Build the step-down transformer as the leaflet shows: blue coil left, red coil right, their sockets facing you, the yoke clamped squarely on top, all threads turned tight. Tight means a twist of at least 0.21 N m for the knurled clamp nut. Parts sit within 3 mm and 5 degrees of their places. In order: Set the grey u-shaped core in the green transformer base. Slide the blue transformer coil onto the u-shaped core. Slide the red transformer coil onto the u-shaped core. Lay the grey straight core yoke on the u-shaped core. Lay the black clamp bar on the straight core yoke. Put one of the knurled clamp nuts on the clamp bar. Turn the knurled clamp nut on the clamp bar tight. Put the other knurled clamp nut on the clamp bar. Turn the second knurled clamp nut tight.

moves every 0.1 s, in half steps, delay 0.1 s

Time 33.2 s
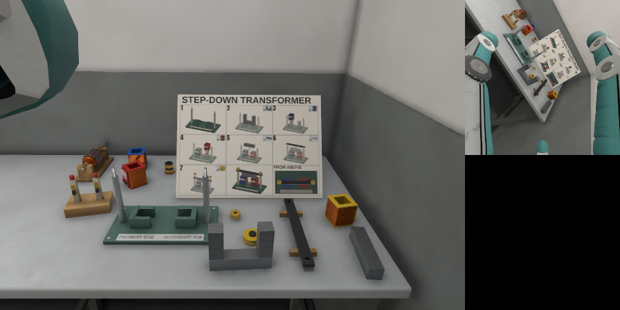C526 R505519249480532592598498522158t500410647i585472647m553573647r447573647l415472647e433449166

hold
B502500501
B505500502
B511501504
R501500501 B517501506
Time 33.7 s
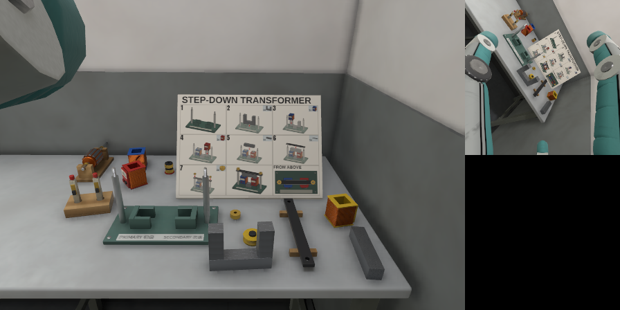C526 R505519250480532592597498522158t500410647i585472647m553573647r447573647l415472647e433449166

B523501508
B528502510
B532502512
B537503513
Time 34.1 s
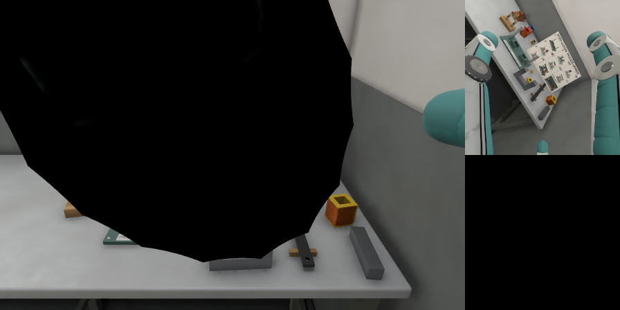C526 R505519260477532592597498524158t500410647i585472647m553573647r447573647l415472647e436449176

B541503515
B545503517
B549503518
B552504519
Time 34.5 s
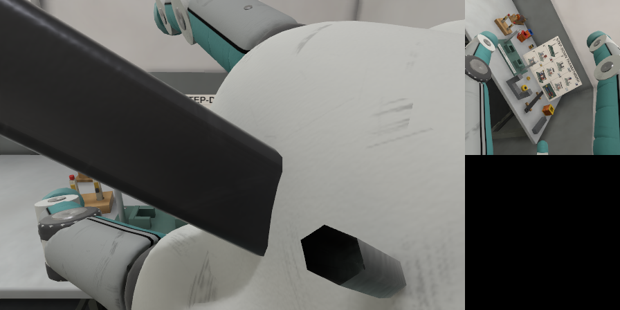C526 R505519284473532591596498529158t500410647i585472647m553573647r447573647l415472647e439449193

B554504520
B556504521
B558505521
B560505522
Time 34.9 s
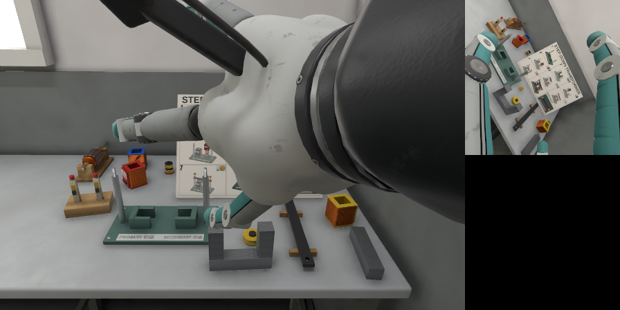C526 R503519308468532589594498535158t500410647i585472647m553573647r447573647l415472647e443449216

B560505522
B560504522
B560504522
B559504522
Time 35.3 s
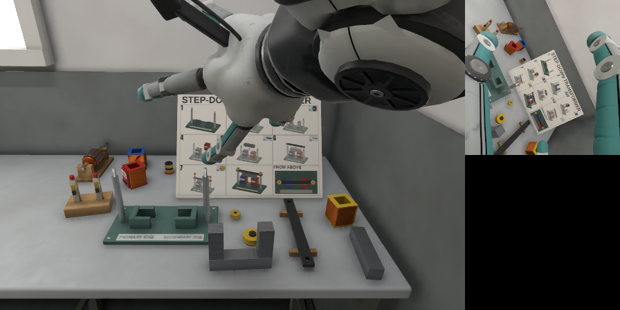C526 R499519342461532586591498541158t500410647i585472647m553573647r447573647l415472647e445449242

B557505521
B554505520
B552504519
B549503518
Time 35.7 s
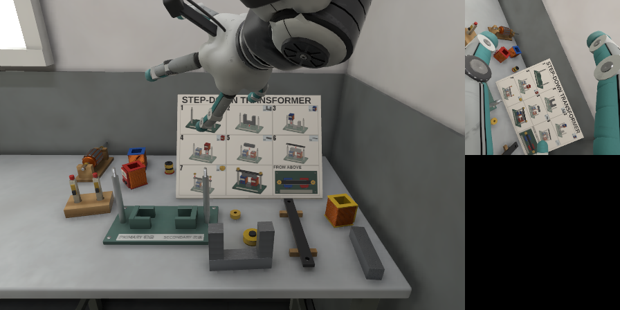C526 R493519370456533584588498547158t500410647i585472647m553573647r447573647l415472647e446449268

B546503517
B542503515
B538503514
B533502512
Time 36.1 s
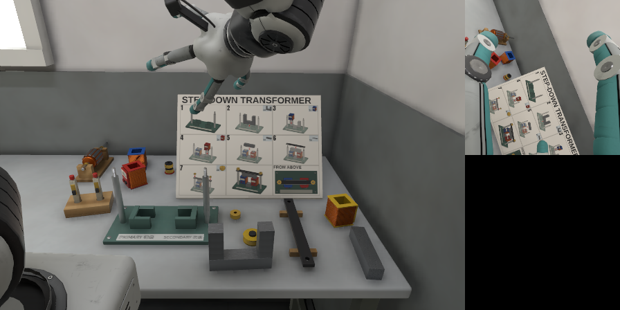C526 R487519392452533581586498551158t500410647i585472647m553573647r447573647l415472647e445449288

B529502510
B523501509
B518501507
B512501505
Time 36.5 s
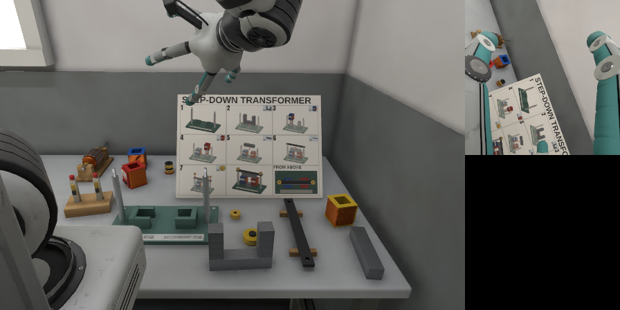C526 R483519405449533580584498554158t500410647i585472647m553573647r447573647l415472647e444449301

B507501502
hold
hold
hold
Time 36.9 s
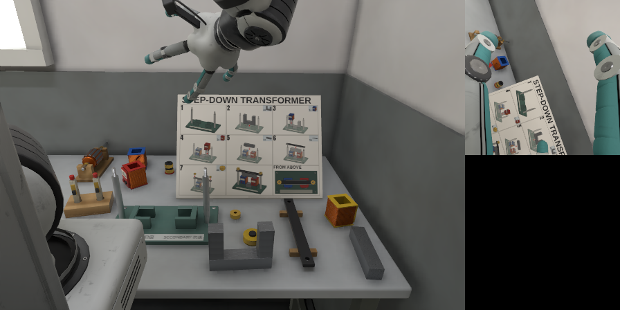C526 R482519408449532580584498555158t500410647i585472647m553573647r447573647l415472647e444449304

hold
hold
R506496492494504497500t500503500i497501500m498498500r502498500l503501500
R515496484487506495500t500506500i494502500m496495500r504495500l506502500
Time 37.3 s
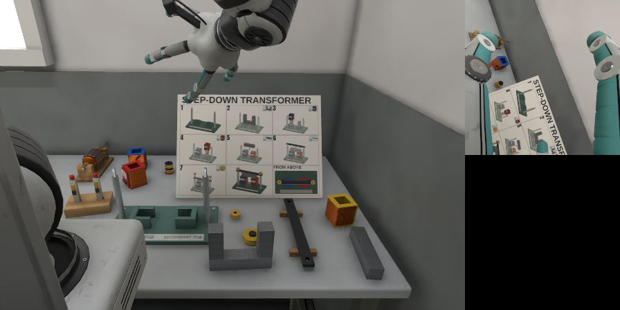C526 R482519407449533580584498554158t500410647i585472647m553573647r447573647l415472647e444449304

R529508479478512491500t500509500i491503500m495492500r505492500l509503500
R541524479468518483500t500510500i490503500m494492500r506492500l510503500
R545530484464522479500t500509500i490503500m494491500r506491500l510503500
R546530491463526474500t500507500i490503500m494491500r506491500l510503500
